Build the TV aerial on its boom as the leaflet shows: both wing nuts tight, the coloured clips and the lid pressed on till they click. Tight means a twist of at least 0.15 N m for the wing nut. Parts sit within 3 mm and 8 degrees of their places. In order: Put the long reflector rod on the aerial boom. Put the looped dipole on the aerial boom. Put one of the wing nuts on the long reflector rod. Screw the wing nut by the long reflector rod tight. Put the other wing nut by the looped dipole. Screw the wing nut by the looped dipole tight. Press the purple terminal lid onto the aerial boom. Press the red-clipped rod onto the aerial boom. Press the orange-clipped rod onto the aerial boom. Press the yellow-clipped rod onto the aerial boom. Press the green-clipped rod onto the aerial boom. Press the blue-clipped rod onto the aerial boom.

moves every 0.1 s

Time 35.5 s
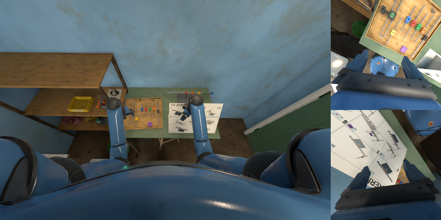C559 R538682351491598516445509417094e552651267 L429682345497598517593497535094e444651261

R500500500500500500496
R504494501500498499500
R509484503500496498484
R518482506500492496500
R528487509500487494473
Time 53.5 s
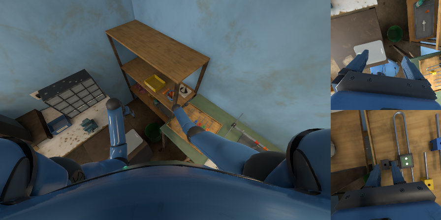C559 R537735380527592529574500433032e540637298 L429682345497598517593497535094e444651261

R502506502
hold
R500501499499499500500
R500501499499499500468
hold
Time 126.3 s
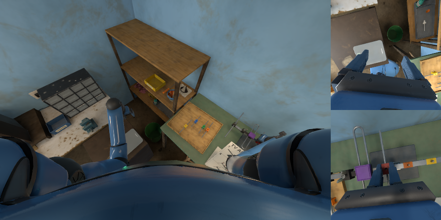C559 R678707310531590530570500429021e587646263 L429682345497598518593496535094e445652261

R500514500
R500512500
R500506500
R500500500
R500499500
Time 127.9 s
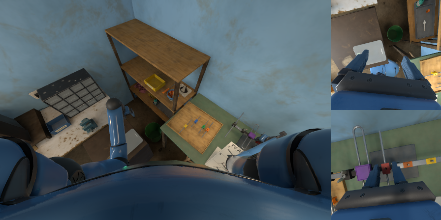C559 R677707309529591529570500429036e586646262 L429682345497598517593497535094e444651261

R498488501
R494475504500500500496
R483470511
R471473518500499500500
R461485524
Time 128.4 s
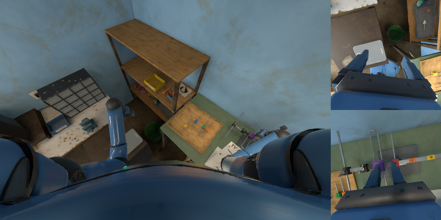C559 R667694315530591529571500429032e580648262 L429682345497598517593497535094e444651261

R457496527500499500500
R456502527
R455504525500498500500
R454507523
R454509520501499501500
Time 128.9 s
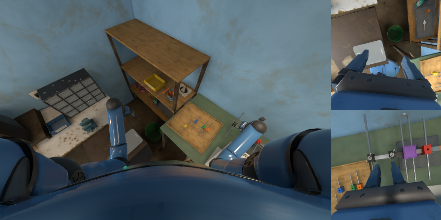C559 R642696328529591529572499431032e566651259 L429682345497598517593497535094e444651261

R453511517
R452514515500499500500
R452517512500498500500
R453519509
R454520507
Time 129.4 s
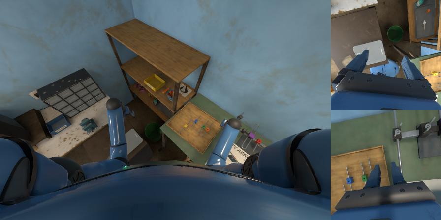C559 R615705335529591530573499432032e556653251 L429682345497598517593497535094e444651261

R454521506501499500500
R456521505
R460521504500499501500
R469522503500499501500
R478521503
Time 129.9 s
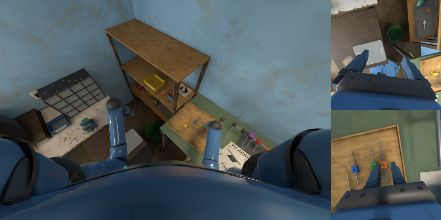C559 R594717338528591530574499433032e553653245 L429682345497598517593497535094e444651261

R487517501
R495512500
R499506500
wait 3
R500500500
hold
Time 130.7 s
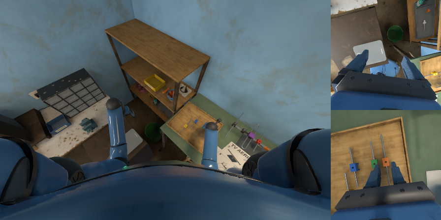C559 R592722338528591531574500433032e553653245 L429682345497598517593497535094e444651261

hold
hold
R502506502
R504514504
R505518506
R506518507
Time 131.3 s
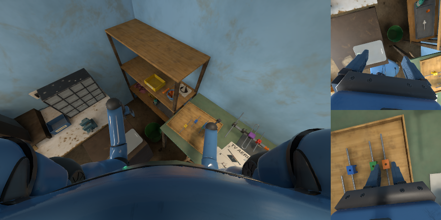C559 R593727340528591531574500433032e554653248 L429682345497598517593496535094e444651261

R505516505
R504511504
R502506501
R500501500
hold
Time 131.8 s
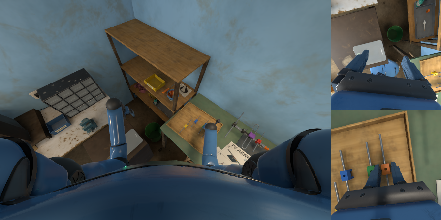C559 R595733341528591531574500433032e555653252 L429682345497598517593497535094e444651261

R500499500500500500468
R500500500
hold
hold
hold
hold
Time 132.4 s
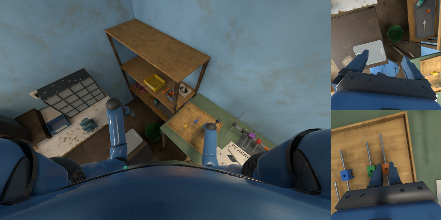C559 R595732341528591531574500433021e555653252 L429682345497598517593497535094e444651261

R500487500
R502473500
R512465498
R523462495
R531463494
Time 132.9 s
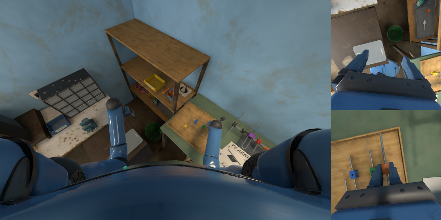C559 R600718340528591531574500433021e554653249 L429682345497598517593496535094e444651261

R536465494
R538466494500501499500
R539468492
R540470490500501500500
R541473487
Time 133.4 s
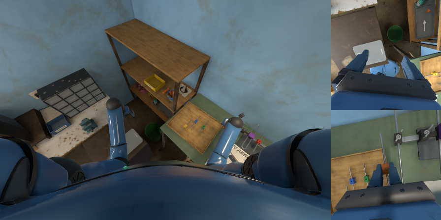C559 R621700336528591531574501432021e557653254 L429682345497598517593496535094e444651261

R542477484
R543482481499501499500
R544486478499502499500
R544489476
R543493475500501500500
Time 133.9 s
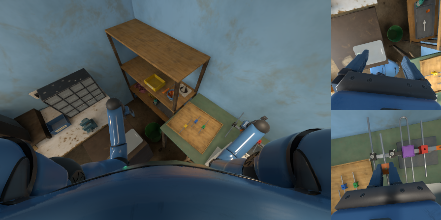C559 R645690325529591530573500431021e567651259 L429682345497598517593496535094e444651261

R543496474500501500500
R543498472
R542499471500501500500
R542500471500502500500
R542501472
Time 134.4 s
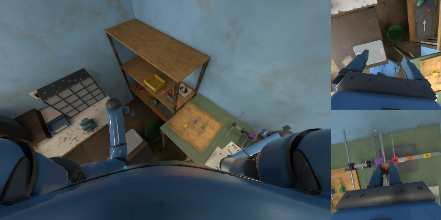C559 R669689310529591530571501430021e580648261 L429682345497598517593496535094e444651261

R540503473
R536506475499501499500
R528511481
R519515487
R510515493
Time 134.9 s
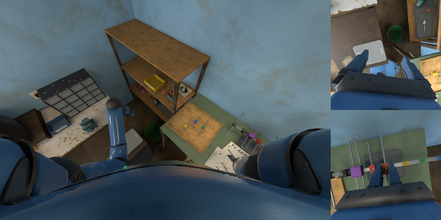C559 R687695298529591529571500429021e593643260 L429682345497598517593496535094e443651261

R503512497
R500506499
hold
hold
hold
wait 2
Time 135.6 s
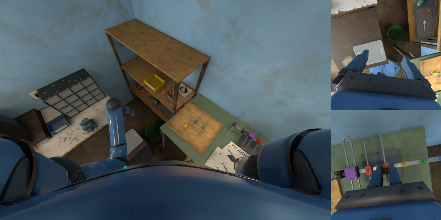C559 R688698297530591529571500429021e593643260 L429682345497598517593497535094e444651261

hold
R500508500501500501500
R500516500
R500517500
R500516500
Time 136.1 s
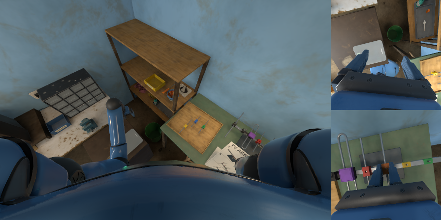C559 R688704298529591530570501429021e594643260 L429682345497598517593497535094e444651261

R499513500
R499511500
R500511500
R500513500
R500514500
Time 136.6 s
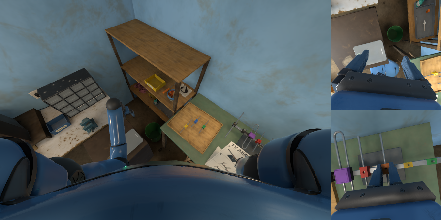C559 R690707298530590530571500429021e597642261 L429683345498598518593496535094e446651261

R500513500
R500506500
R500500500
R500498500
hold
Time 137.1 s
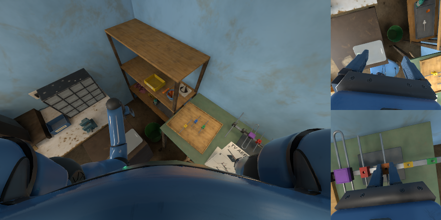C559 R687707297529591530571501429021e593643259 L428682345497598517593497535094e443651261

hold
hold
R500498500500500501515
hold
hold
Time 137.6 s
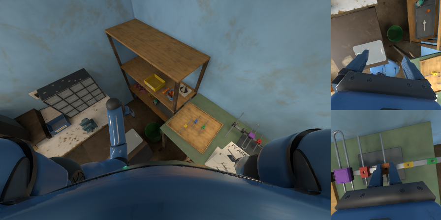C559 R687707298529591530571501429021e594643260 L429682345497598517593497535094e443651261

hold
hold
hold
R500501499
hold
R500500500
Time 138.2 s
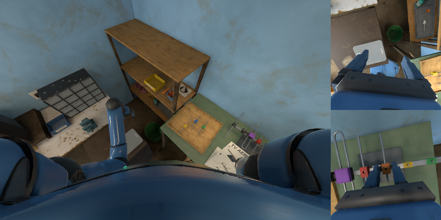C559 R688707297528591530571501429036e594643260 L429682345497598517593497535094e444651261

hold
hold
R496488502
R491477506500500500496
R478479515
R465486523
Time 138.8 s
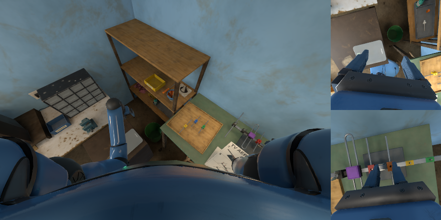C559 R683700301529591530570501429036e589645260 L429682345497598517593497535094e443651261

R458494527
R457500529
R457504529500499500500
R457505529
R457505528
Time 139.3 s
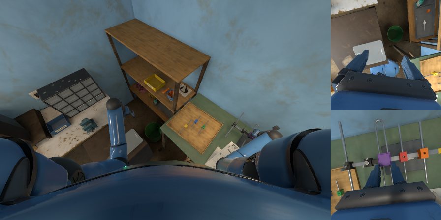C559 R659699316529591529571500429032e573650260 L429682345497598517593497535094e444651261

R457504528
R456504526501499500500
R455505525
R454505523
R454505521
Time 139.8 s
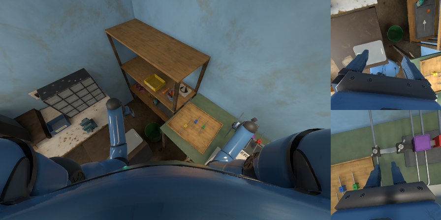C559 R634702331529591530571500430032e561652256 L429682345497598517593497535094e444651261

R453506519
R452507518
R452508516
R452508513501499499500
R450508511
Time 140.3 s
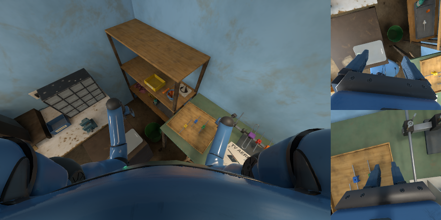C559 R607706340530590530572500430032e555653250 L429682345497598517593497535094e444651261

R450508509
R450509507
R450510505
R450511504
R450511504
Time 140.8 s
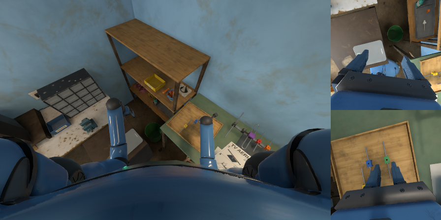C559 R579711344530590531572500430032e554653246 L429682345497598517593497535094e444651261

R449510504
R450510504500499501500
R452510504
R455510503
R463511503
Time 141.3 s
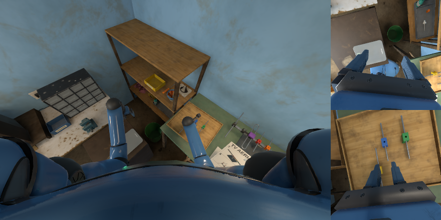C559 R552717345530590531572500431032e554653250 L429682345497598517593497535094e444651261

R472512502
R483511502
R492509500
R497505500
R499501500
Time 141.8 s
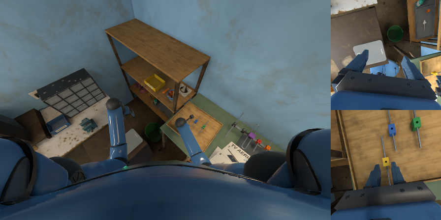C559 R543722346530590531572500431032e552653254 L429682345497598517593497535094e444651261

hold
hold
hold
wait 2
R503507502500500499500
R505514505
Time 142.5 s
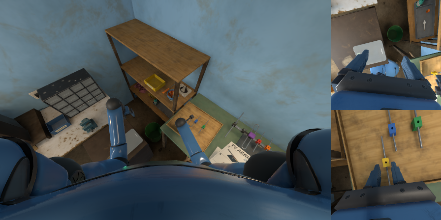C559 R544724347530590531572500431032e552653255 L429682345497598517593496535094e444651261

R506517507
R507517507
R506515505
R504512503
R502506502
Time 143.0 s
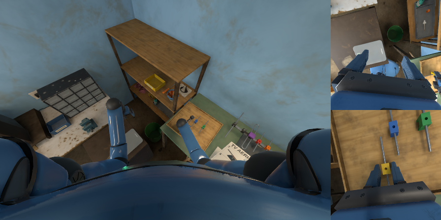C559 R547733349530590531572500431032e551652259 L429682345497598517593497535094e444651261

hold
hold
R500500499500500500468
hold
hold
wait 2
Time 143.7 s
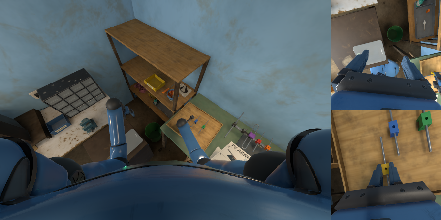C559 R547733349530590531572500431021e551652259 L429682345497598517593497535094e444651261

hold
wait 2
R500486500
R503472499
R515468494
R528469488
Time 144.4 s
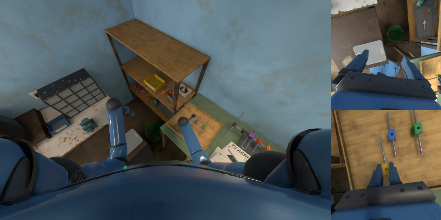C559 R550723348530590531572500431021e553653255 L429682345497598517593496535094e444651260

R537471484
R542474482
R543475482
R543475482
R543476482
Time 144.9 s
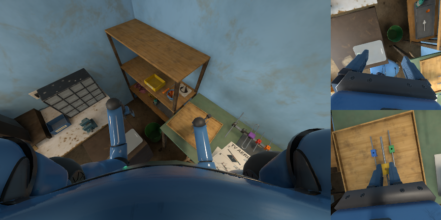C559 R572708339529590531572500431021e554652241 L429682345497598517593496535094e444651261

R543476482
R543475482
R543476481
R544477481
R544478482
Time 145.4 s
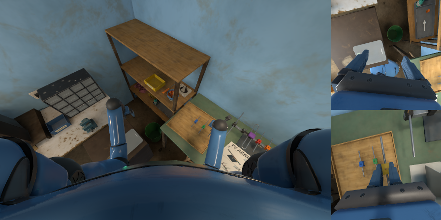C559 R596694329529590532573500431021e549652237 L429682345497598517593496535094e444651261

R545479482
R545481481499501499500
R546484480
R547486480500501500500
R548489480
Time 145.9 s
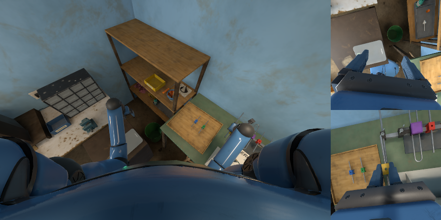C559 R621684319530590531572500431021e550653245 L429682345497598517593496535094e444651261

R549492480
R549494480
R548496480499501500500
R548498480
R548501479
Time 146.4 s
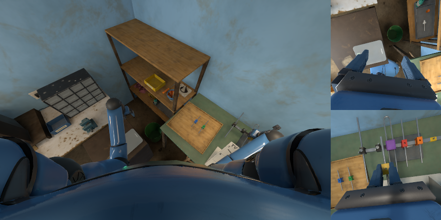C559 R648682308530590531572500430021e563652254 L429682345497598517593496535094e444651261

R547503479500501499500
R547504480
R548504480
R548504480
R547505480
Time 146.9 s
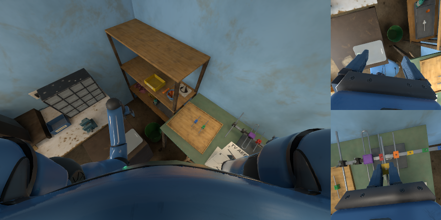C559 R675684297530590531571500430021e582648257 L429682345497598517593496535094e444651261

R547506480
R544510481
R539514483
R528520488500501500500
R517523493
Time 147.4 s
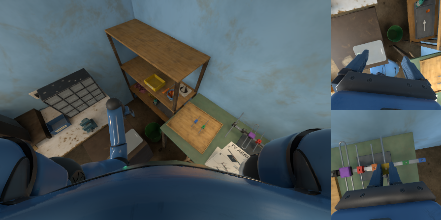C559 R697692287530590531571501429021e600640257 L429682345497598517593496535094e443651261

R507519497
R501513500
R499507501
hold
hold
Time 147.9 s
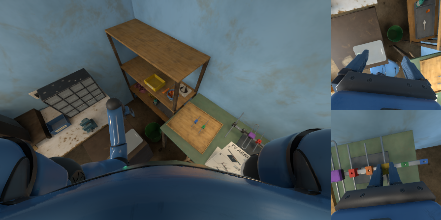C559 R699698286530590530571500429021e603638256 L429682345497598517593497535094e444651261

hold
hold
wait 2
R500508499
R500516499
R500518500
